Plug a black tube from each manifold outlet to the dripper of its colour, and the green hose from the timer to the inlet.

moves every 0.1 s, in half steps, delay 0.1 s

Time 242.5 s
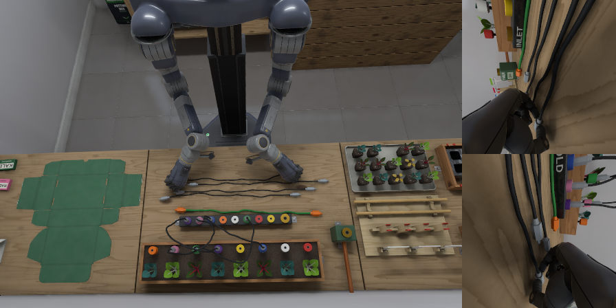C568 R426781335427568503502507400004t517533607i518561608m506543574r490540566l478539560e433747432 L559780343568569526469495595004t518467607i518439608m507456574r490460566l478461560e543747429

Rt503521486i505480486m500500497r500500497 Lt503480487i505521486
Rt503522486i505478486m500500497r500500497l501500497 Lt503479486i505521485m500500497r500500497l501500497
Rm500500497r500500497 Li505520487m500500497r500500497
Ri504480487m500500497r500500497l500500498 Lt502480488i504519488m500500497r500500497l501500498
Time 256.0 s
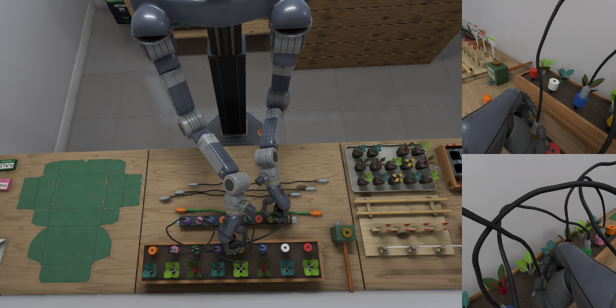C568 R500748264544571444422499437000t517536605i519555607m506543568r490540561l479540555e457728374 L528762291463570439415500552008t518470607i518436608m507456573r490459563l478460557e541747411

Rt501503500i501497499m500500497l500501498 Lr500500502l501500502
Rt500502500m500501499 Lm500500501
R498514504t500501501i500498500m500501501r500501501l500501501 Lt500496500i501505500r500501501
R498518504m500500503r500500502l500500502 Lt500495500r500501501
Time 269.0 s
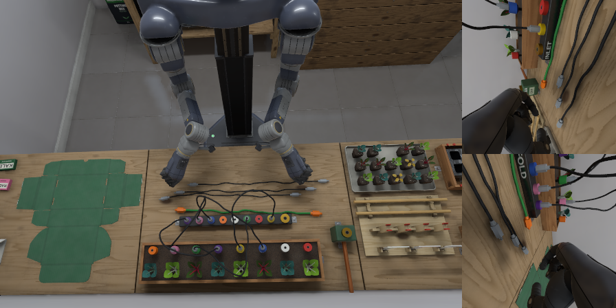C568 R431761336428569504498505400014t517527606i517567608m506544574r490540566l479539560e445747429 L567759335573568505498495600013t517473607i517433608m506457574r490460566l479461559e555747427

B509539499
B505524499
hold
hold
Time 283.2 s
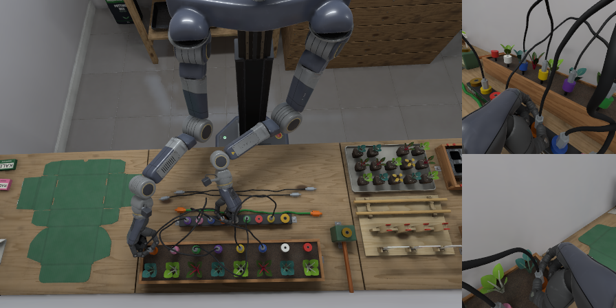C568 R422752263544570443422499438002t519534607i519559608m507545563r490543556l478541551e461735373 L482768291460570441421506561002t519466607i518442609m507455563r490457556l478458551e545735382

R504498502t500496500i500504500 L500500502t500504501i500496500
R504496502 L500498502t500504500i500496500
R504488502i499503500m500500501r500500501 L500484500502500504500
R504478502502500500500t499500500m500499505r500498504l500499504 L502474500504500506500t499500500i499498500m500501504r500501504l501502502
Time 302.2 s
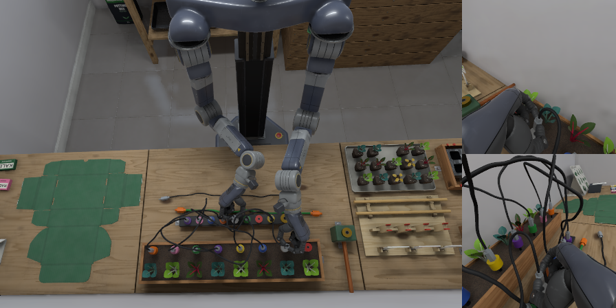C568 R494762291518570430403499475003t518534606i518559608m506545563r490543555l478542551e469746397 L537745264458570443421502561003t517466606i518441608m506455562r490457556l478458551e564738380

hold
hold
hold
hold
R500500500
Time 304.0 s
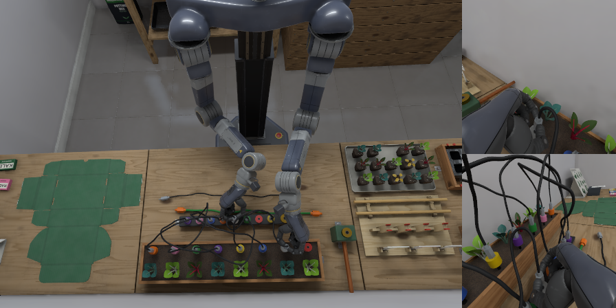C568 R494764291515571432403496475003t518534606i518559608m506545563r490543555l478542551e470745396 L537747264457571444421500561003t518466606i519441608m506455562r490457556l478458551e564738379

R502512502t501507497i501493497 L500508502
R500512502t501508496i502492496 L500508502
R500512502t501509496i502491496 L500510502
R500512502t501510495i502490495 L500508502
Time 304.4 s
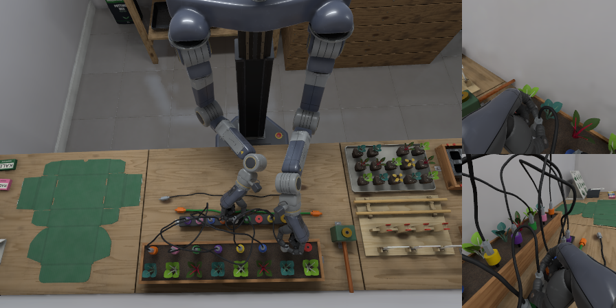C568 R494766291513572432403494475003t518534606i519558608m506545563r490543555l478542551e470745396 L537749264457571445421500562003t518466606i519441608m506455562r490457556l478458551e564738380

Rt501511495i501489494 L500506502
R500508500 Lt500494498i500506497
Lt501492497i501508496
Rt500510495i500490495 Lt501491496i502509495
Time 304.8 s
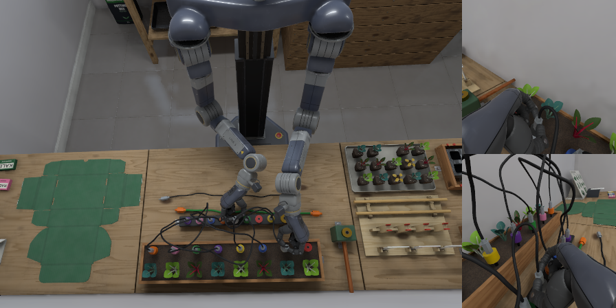C568 R494767291513572432403494475003t518534606i520558608m506545563r490543555l478542551e470745396 L538749264457571444421500562003t518466606i518441608m506455562r490457556l478458551e564738380

Lt501489495i502510495
L498504502t501488494i502511494
R500506502502500498500
R500506502t501509495i502491495
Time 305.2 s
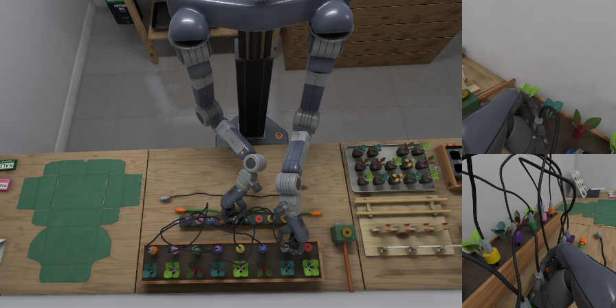C568 R494767291513572432403494475003t517534606i518558608m506545563r490543555l478542551e470745396 L538749264457571444421500562003t519466606i519441608m506455562r490457556l478458551e564738380

Rt501509496
Rt501512494i502488494m500500501r500500501 Lt501485492i502514491m500500501
Rt503520488i504481488l501499501 Lt502477486i504521485
Rt504526483i506476483 L498504502t502476484i504522483
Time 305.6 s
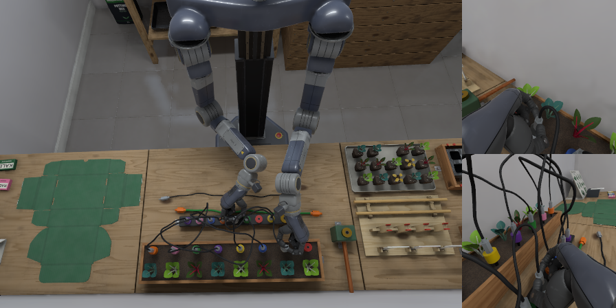C568 R494767291513572432403494475003t517534607i518558608m506545563r490543556l478542551e470745396 L538749264457571444421500561003t519466606i519441608m506455562r490457556l478458551e564738380

Rt504526482i506476482 L496504502500500498500t503475483i506523483
R500506502m500500499l500501499 L496504504
Rt503526481i506475481r500500499
R500508502 L496506502500500500500
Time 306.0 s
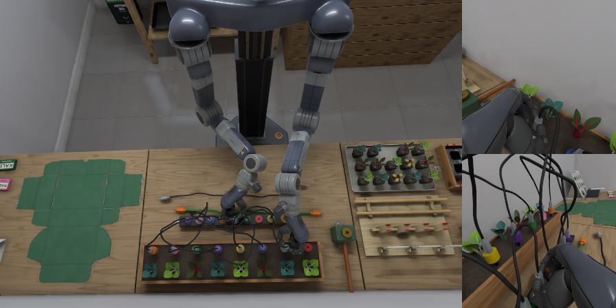C568 R494767291513572432403494475003t518534607i518558608m506545563r490543557l478541552e470745396 L538749264457571444421501561003t519466606i518441607m506455563r490457556l478458551e564738380

R500512502 L496510502
R500516502 L498514504
R500520502 L498518504
R500522502 L496520504
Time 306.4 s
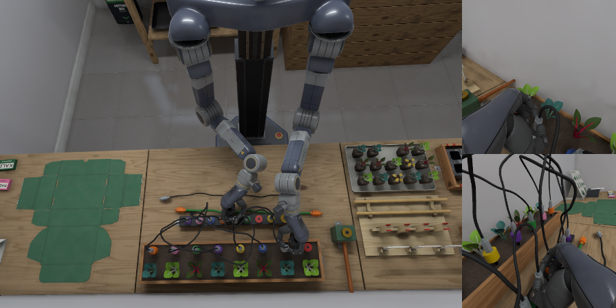C568 R494767291513572431403494475002t518534607i519559608m506545563r490543556l478542551e470745396 L538750264457571444421501561003t519466606i518441607m506455563r490457556l478458551e564738380

R500520502
hold
L496514502
hold
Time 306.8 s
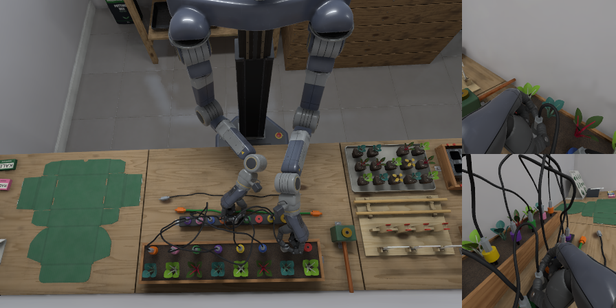C568 R494768291513571431403493475002t518535607i519559608m506545563r490543556l478542551e470745396 L538751264457571443421501561002t521465606i518441608m506455563r490457556l478458551e564739381

hold
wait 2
R500512502t503526482i505475482 L496506502t499482489i504518489
R500506502t502519489i504482488m500499503r500499502l501499502 L496502502t499494497i501506497
R500502500t500506497i500495496m500498507r500498506l501497504 L498500502t500501500i500499500
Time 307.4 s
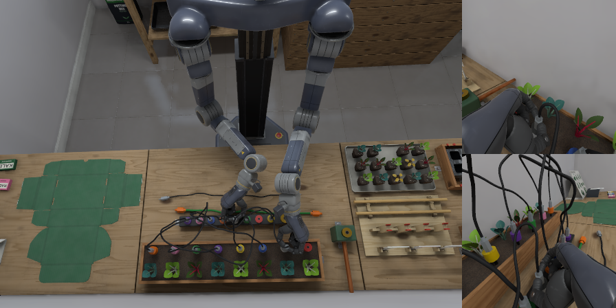C568 R494768291513572431403494475002t518535607i519559608m506545563r490543556l478542551e470745396 L538751264457571444421501561002t521465606i518441608m506455563r490457556l478458551e564739381

R500500500t499497499i499504499m500500508r500499506l500499506 L498498502t500503500i500498500
Rt500496499i500505499m500501506r500499504l500499504 L498498502t500504501i499496500
R500498500t500495500i500506500m500501504r500500502 L496496500
R498492500500500494500t500497500i499504500r500500502l500500502 L496486500498500502500t500502500i500498500
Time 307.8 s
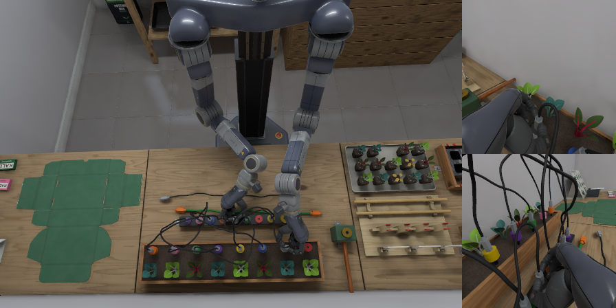C568 R495768291513572432403494475005t517532606i518561608m506544570r490541562l478540556e470745396 L538751264457571444421501561006t521468606i518439608m506455563r490457556l478458551e564739381

R496484500500500492500t500499500m500500502r500500502 L498476502t498501500m500501505r500501502l500501501
R494478500498500492500i499503500r500500502 L500474502498500502500m500502507r500502506l501502505
R496480500498500494500t500501500m500500501r500500502l501500501 L500478502t498500500m500502508r500501505l500502504
R496486500m500499501 L500488502498500500500t498500500m500500506r500501503l501501506
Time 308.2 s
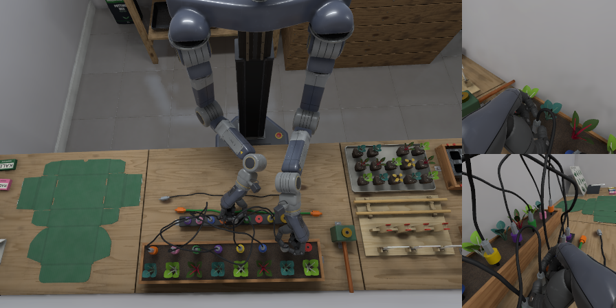C568 R495765291516572432403498475009t518530606i518563607m506544573r490541564l478540558e470745396 L537747264456570444421500561008t519470607i518437608m506456567r490459558l478459552e564738380

R498492500500498498500i500502501r500499501 Lr500502503
Rr500499501l500499501 Lm500500502r500502503l501501504
Ri500501501 Lr500501503l500500502
Lm500500501l500500501
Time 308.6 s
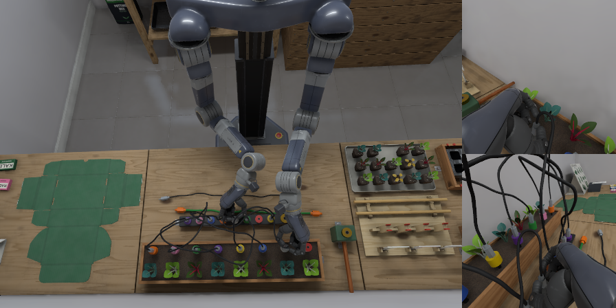C568 R495764291518571432403500475009t518531606i518565608m506543574r490540566l478539559e470745396 L537746264456570443421501561008t518470607i518437608m506457574r490461564l479461559e564738380

Rt500504500i500497500 L500498502t500496500i500504500r500499502
R496498502i501495500 Lt500495500i500505500
Ri501495500 L502498504
R496500502t500502500i501495500 L502500504i500503500
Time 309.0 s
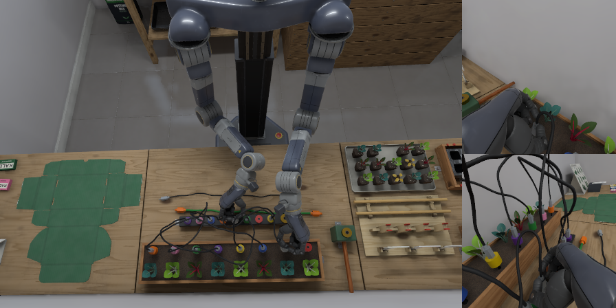C568 R494764291518571432403500475003t518534606i518561608m506543574r490540566l478539559e470745396 L537746264456570443421501561002t518466607i518440608m506457574r490460566l478461559e564738380

R496500504i500497500 L502502504t500499500
R498502504t500501500 L502504502i500501500
R500506502t500499499i500498499l501500500 L502506502t500498498i501505498m500500499r500500499l500500499
R500512502500500500500t500504497i501493496m500500498r500500498l501500498 L500508502t500499500i500501500m500500501r500500501l501500500
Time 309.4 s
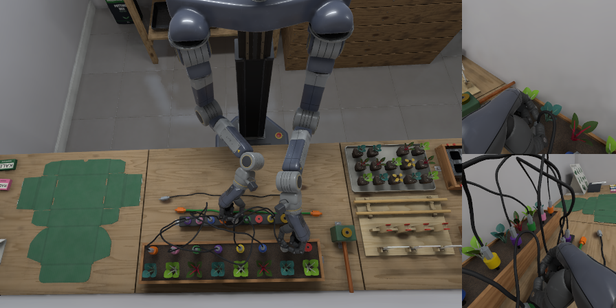C568 R494764291518571432403500475000t518535606i518557608m506543574r490540566l478539559e469745397 L538747264456570443421501561000t518464606i518443608m506457574r490460566l478461559e564738380

R500512502t500500499i500498499m500501500r500500499l501500500 L500510502t501497498i501504498m500500499r500500499l501500499
R500510502t500504499i501496498m500500498r500500498l500500499 Lt500494497i501506497m500500497r500500497l501500497
Rt500508497i501492496m500500497r500500497l500500497
Rl501500497 Lm500500497r500500497
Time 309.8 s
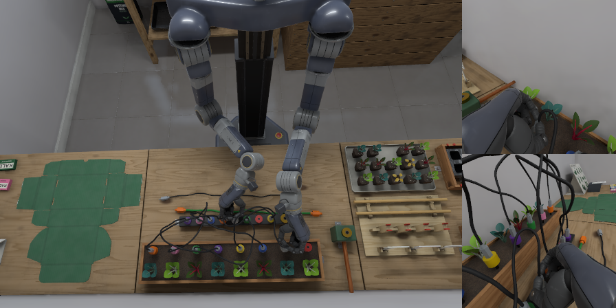C568 R494765292517571431403500475000t519536605i519556607m506543572r490540564l479539558e469745397 L538747264456569443421501561000t519463605i519443607m506457572r490460564l479461557e564739381

Rm500500497r500500497 Lt500495498m500500497r500500497l500500498
Rt500507498i502493497m500500497r500500497l501501498 Lm500500497l500500498
Rt499506498i501494497m500500497l500500498 Li501505498m500500497r500500497l500499498
Rm500500497r500500497l500500498 Lt500496498m500500497r500499497l501499498
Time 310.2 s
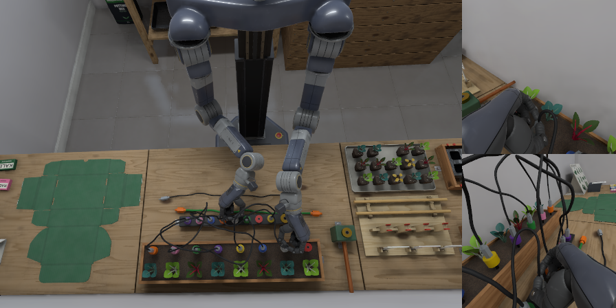C568 R494765292518571431403500475000t519536605i519556607m507543568r490540560l479540554e469745397 L538747264456569443421501561000t519463605i519443607m506457568r490460560l479460554e564739381

Rt499505499i500495498m500500497r500501497l500500498 Lm500500497l500499498
Rt499504499m500500497l500501498 Lm500500497r500499498l500499498
Ri501496498 Lt499496499m500499498r500499498
R502516502t499503499m500501498r500501499l500501499 L498514502t499497499i500504498m500499498l500499498
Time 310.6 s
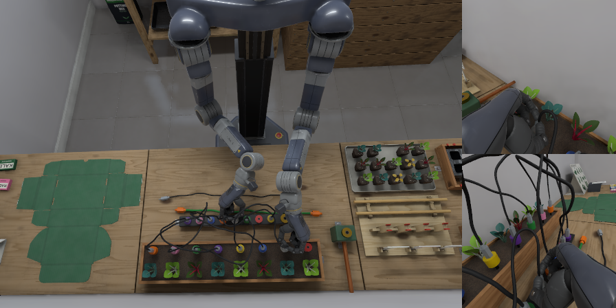C568 R494765291518571431403500475000t519536605i519556607m507543565r490541558l479540552e469745397 L538747264456569443421501561000t519464605i519444607m506456564r490459558l478459552e564739381

R502522502l500501499 L498520502m500499499r500499499
R502528502m500501500r499502499 L498526502r499498500
R504532500t499504499i501495498l500501500 L498532500t500496499
R504534500t499506498i501493498 L498536500t500494498i501506498r500499500
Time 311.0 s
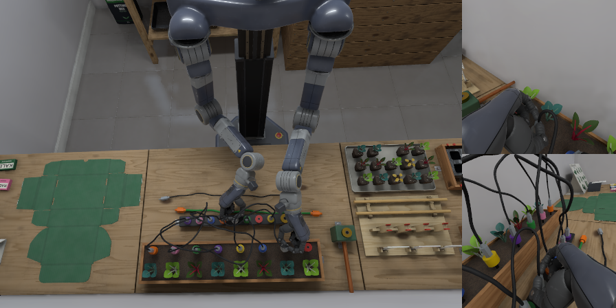C568 R494766292518570431403499475000t520536605i519556606m507544563r490542557l478541551e469745397 L538747264456568442421502562000t519464605i519444606m506455563r490458557l478458551e564739381

R504530498t499507497i501492497m500500499 L498538500t499493497i501507497
R502530500t499508497 Lt499492497i501508497r500500499
Rl500500499 L500532502
Lt499491496
hold
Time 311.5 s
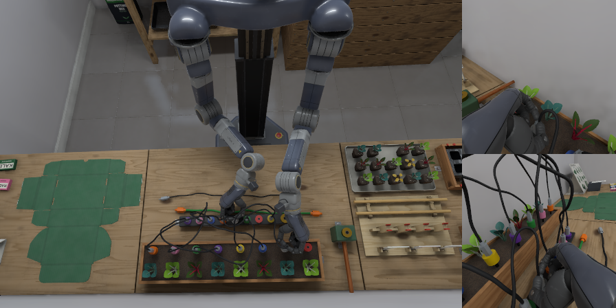C568 R494766291517569430403499475000t520536605i520556606m507545563r490543556l478542551e469745397 L538748264456568441421502562000t520464605i519444606m506455563r490457556l478458551e564739381

R502526500 L500530502
R500514500t498504499i500496499m500500503r500499501l501500501 L500516502t499495498i501504499m500500502r500501502l500501501
R500500500t498497501i499504501m500498507r500498504l501498505 L500500502t498503501i499496501m500501507r500501504l501501503
R498498500t497491501i498510501m500500508r500498508l500499506 L500498502t498508501i499490501m500501507r500501506l501502507
Rt498490502i498511501m500500506l501498507 Lt497510502i498489502r500501505l500502505
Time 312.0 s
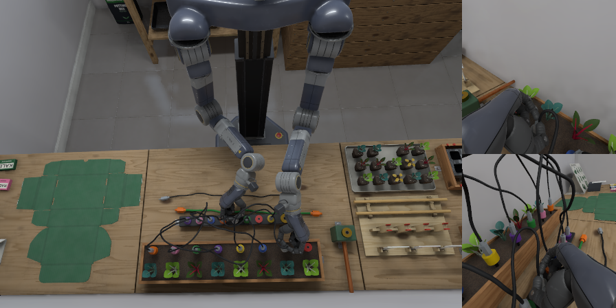C568 R494766291517571432403500475000t519535605i519557606m507543567r490541559l478540554e469746397 L538748264456570443421501562000t519464605i519443606m506456567r490458559l478459553e564739381

Rt498490502i498511501m500500505 Lt498510502i499492501m500500502r500500502l500501503
R496494502t499497501i498509501r500500502 L498496504m500500504r500500502l500500502
R494480502r500500502l500500501 L496480502t500501500i500499500m500500504r500500502
R494462504i498506501 L498464502i500501500
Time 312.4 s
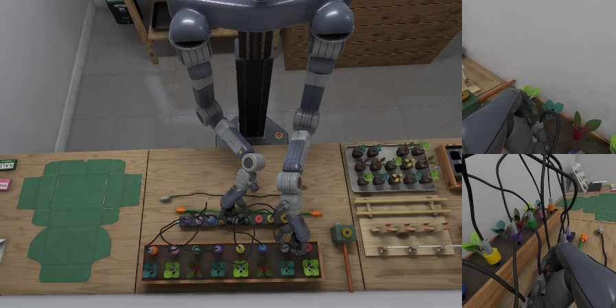C568 R495766291518571432403500475014t517526607i517566607m507543573r490541565l479539559e469746397 L538748264456570443421501561015t517475607i517433608m506457571r490459563l478461557e564739381

R492442518i499505501 L504448510t500498500i500501500r500500502l500500502
R488434540i499503501 L514440524
R477450570502498500500i500500501 L531450550t500499500r500501501
R467470592502494502500i501496500 L543468575502502500500r500501501l501500500
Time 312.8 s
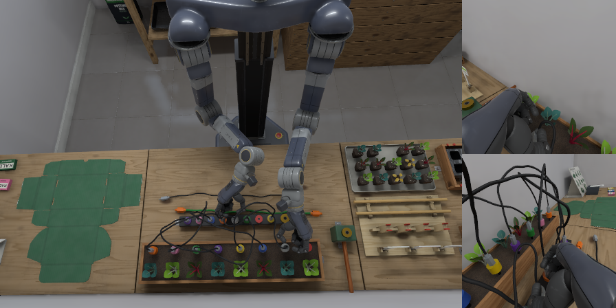C568 R493755295518571432403500475016t517526607i517572608m507543574r490540566l478539559e469746398 L539738266456570443421501561013t517473607i517433608m506457574r490459565l478461559e564738380

R453484595506490504500i501495499 L541482588502504498500
R443496585510486508500 L531494592504506494500
R443502559516482514500 L519506586510510486500
R448504535520478520500 L513514574514514480500
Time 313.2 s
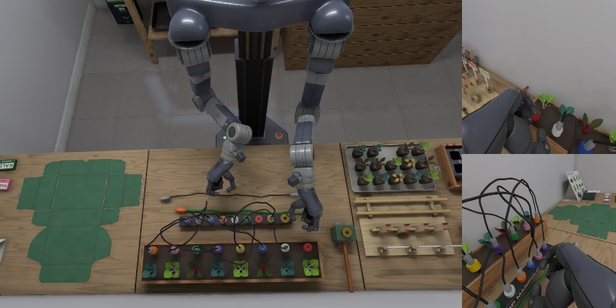C568 R483751315520575437405498468014t517526607i517567608m507543574r490540566l478539559e463747418 L548734284456571445423501563013t517473607i517433608m506457574r490460566l479461559e568744392

R452504517522478522500t501501499 L509518556514516476500
R456504509522480522500 L507518542514516472500
R458504505520478524500 L506516534516516472500
R460504504520478524500 L506514528516514472500
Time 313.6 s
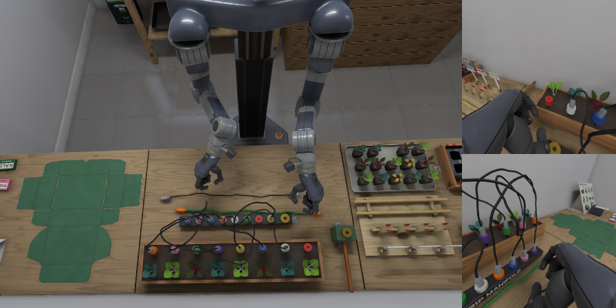C568 R472752320516587453413490452013t517527606i518567608m507543574r490541566l478539559e463747424 L550737298465583457431508572013t517473607i517433608m506456574r490460566l479461559e569746399

R460504504522480524500 L506514524514514472500
R462502502522480524500 L504514522514514472500
R464502498520480524500 L504514522514514472500
R464504498520478524500 L502514520514514472500
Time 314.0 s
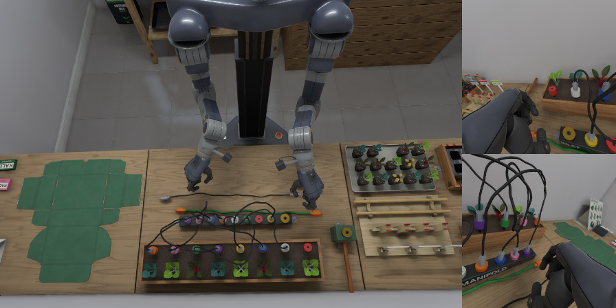C568 R463753321506595469424484437013t518527606i518567608m507543574r490541566l478539559e464747422 L552741303480594471441513580013t517473607i517433608m506456574r490460566l479461559e569745398

R462504500520478526500 L502516518514514472500
R464504498520480526500 L502516518514514472500
R464504498520480524500 L502516516514514472500
R464504498520480524500 L502516514514514472500
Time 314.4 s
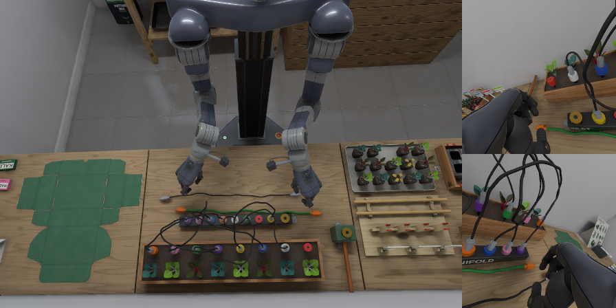C568 R453755321490598485441482421013t518527606i518567608m507543574r490541566l478539559e465747417 L553746308501599484454515588013t517473607i517433608m506456574r490460566l479461559e569745397

R464504498520480524500 L502516514514514472500
R464506498520478526500 L502516514514514472500
R464506498518478526500 L502516514514514472500
R464506498518480526500 L502516514514514472500
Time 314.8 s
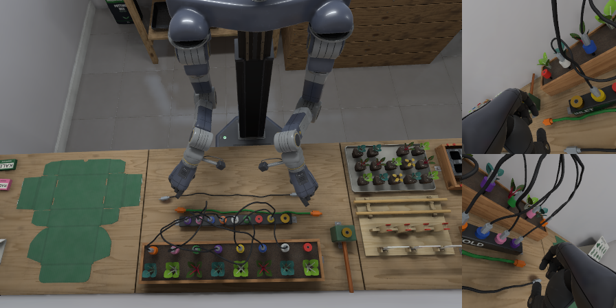C568 R445756320473596497458485411013t518527606i518567608m507543574r490541566l478539559e465748414 L554749311521598493467513593013t517473607i517433608m506456574r490460566l479461559e569745396

R464506498518480526500 L502516514514514472500
R464506498518478524500 L502518512514514472500
R464508496518478524500 L502518512512514472500e506500496
R464508496518480526500 L502518512512514472500
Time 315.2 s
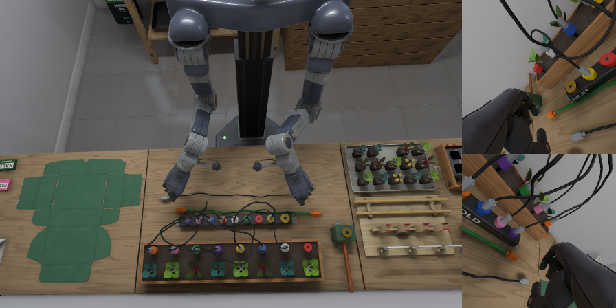C568 R437757320457590504473491404013t518527606i518567608m507543574r490541566l478539559e465747413 L555753313539592500478509597013t517473607i517433608m506456574r490460566l479461559e569745396

R464508496518478528500 L504518512514514472500
R462508496516478526500 L502518512514514472500
R464510494514480524500 L500516512512512474500
R468510494512480524500 L502516510512510476500
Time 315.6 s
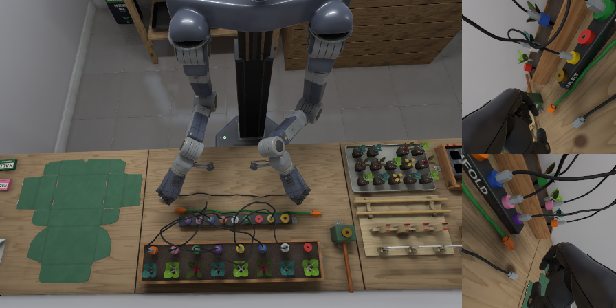C568 R427759318437577506491501400013t518527606i518567608m507543574r490541566l478539559e465748412 L556757316560580504491502600013t517473607i517433608m506456574r490460566l479461559e570745396

R474508494510484520500 L502514508510510478500
R482506496506488514500 L502512508510510480500
R490502498 L502508506506506488500
R498500502500498502500
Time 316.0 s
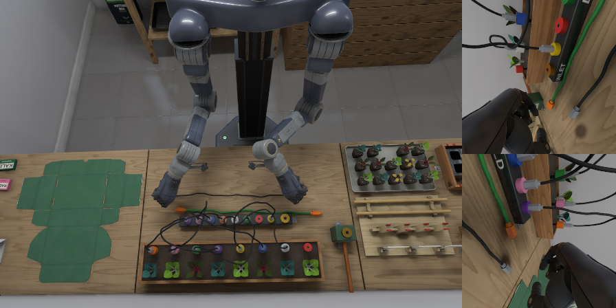C568 R421761316427568504502507400013t518527606i518567608m507543574r490541566l478539559e465748412 L557759317572569505498495600013t517473607i517433608m506456574r490460566l479461559e570745396

hold
hold
hold
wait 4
R500518504500494500500 L500520502
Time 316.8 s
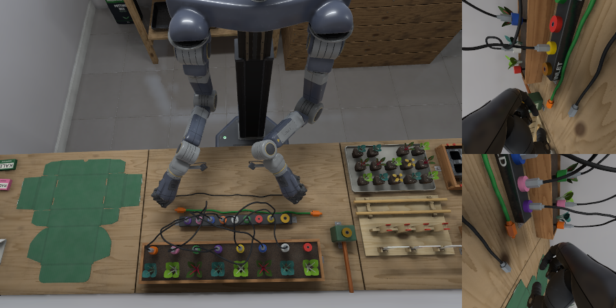C568 R421761316427568503502507400013t518527606i518567608m507543574r490541566l478539559e465748413 L557760317573568505498495600013t517473607i517433608m506456574r490460566l479461559e570745396

R500540506500486500500 L498542502500502500500
R498558508500482500500 L496558502
R498566508500482500500 L496566502
R498560508500486500500 L498560502
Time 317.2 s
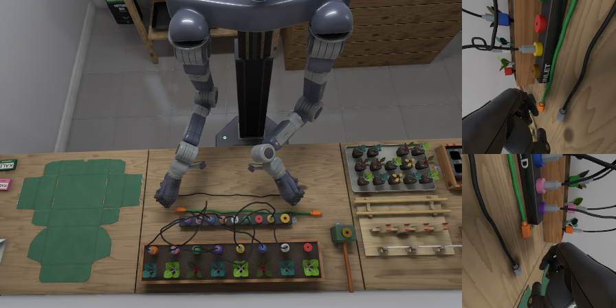C568 R421772317427568495514508401013t518527606i518567608m507543574r490541566l478539559e466747420 L556772317573568505499494600013t517473607i517433608m506456574r490460566l479461559e570746399

R500546506 L500546502500500502500
R500524514500504500500 L500532502
R500508526500514500500 L500522502
R500500530498518500500 L500514502
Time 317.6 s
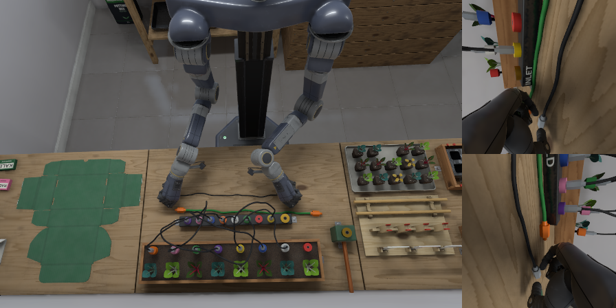C568 R420779320427568496512508401013t518527606i518567608m507543574r490541566l478539559e467747423 L556780317572569505499494600013t517473607i517433608m506456574r490460566l479461559e570746400

R502500528500516500500 L502508502
R502504518500510500500 L502504502
R500510508
R500512502
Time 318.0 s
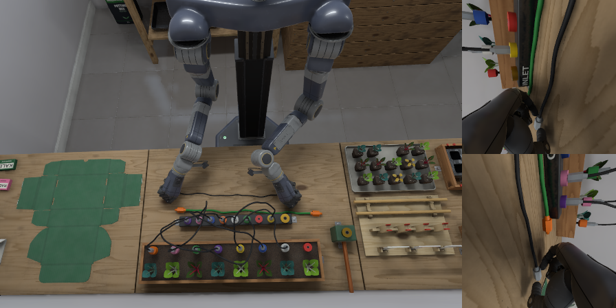C568 R420780324427568502504507400013t518527606i518567608m507543574r490541566l478539559e467747425 L556781317572569504499495600013t517473607i517433607m506457574r490460566l479461559e570746400

R500510500
hold
hold
Rt500503501i500497501 Lt500496500i500504501
Rt500504501i500496501 Lt500495500
